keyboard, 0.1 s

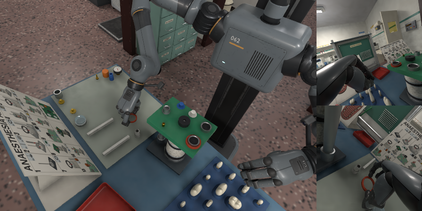R -64 680 482, 1 100 0, -54 0 -84, 23, tips 16 19 108, 26 73 109, 6 44 65, -13 41 58. L 260 487 202, -55 82 15, 77 44 46, 0, tips 16 -38 123, 24 -49 124, 6 -50 124, -13 -51 121. Base. Camera 723, 6 77 63, 100 -7 0

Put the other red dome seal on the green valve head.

R> x15 ring 0 1 -1
